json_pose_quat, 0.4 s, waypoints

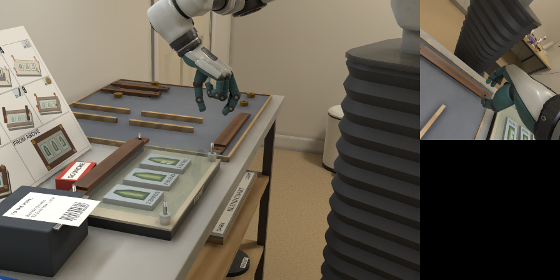R 277 -375 101, 1 -1 -100, -50 87 -1, 38, tips 15 20 125, 24 73 125, 6 74 126, -10 40 66, -21 39 60. Base. Camera 1120 327 434, -72 -60 -35, -65 76 3
{"arm": {"position": [0.277, -0.375, 0.101], "rotation": [0.002, -0.257, 0.967, -0.003], "gripper": 0.038, "thumb": [0.015, 0.020, 0.125], "index": [0.024, 0.073, 0.125], "middle": [0.006, 0.074, 0.126], "ring": [-0.010, 0.040, 0.066], "little": [-0.021, 0.039, 0.060]}, "base": [0.000, 0.000, 0.000]}

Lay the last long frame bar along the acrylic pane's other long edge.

{"arm": {"position": [0.278, -0.372, 0.102], "rotation": [0.002, -0.257, 0.967, -0.004], "thumb": [0.015, 0.021, 0.125]}, "base": [-0.055, -0.003, -0.099]}
